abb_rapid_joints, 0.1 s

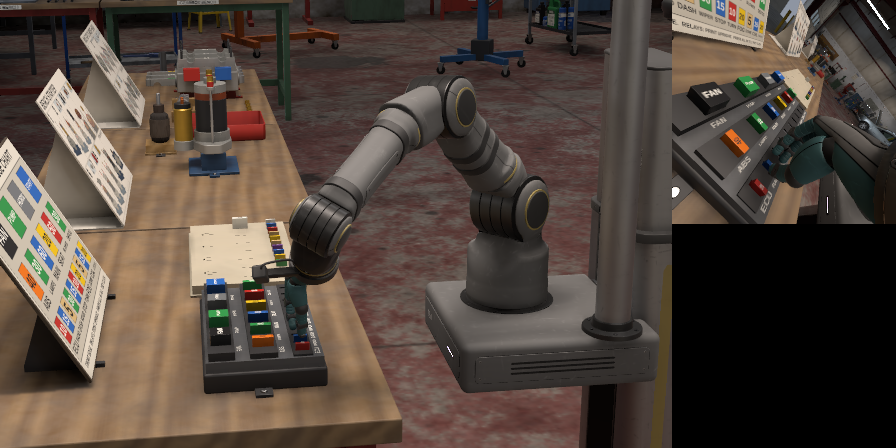R joints -39 38 9 77 -34 96 140, 418 227 49, 0 -7 -100, 6 -100 7, 10, tips 11 28 104, 20 50 105, 5 50 106. Torso joints 444. Base. Camera 534 1672 628, -11 -95 -29, -99 12 -1
MoveAbsJ [-39.5,38.1,8.8,77.4,-33.6,96.1,140.2], vmax, fine, tool0;
g_MoveTo 9.7;
Set_thumb [11.4,27.8,103.8];
Set_index [19.8,50.5,104.9];
Set_middle [4.9,49.8,105.8];
Set_torso [444.1];
Set_base [0.0,0.0,0.0];

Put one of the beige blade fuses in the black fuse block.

MoveAbsJ [-36.2,31.2,7.7,86.4,-34.1,92.4,138.0], vmax, fine, tool0;
g_MoveTo 13.1;
Set_thumb [12.4,26.6,103.8];
Set_index [19.9,51.0,105.1];
Set_middle [4.8,51.8,105.7];
Set_base [0.1,0.2,0.0];
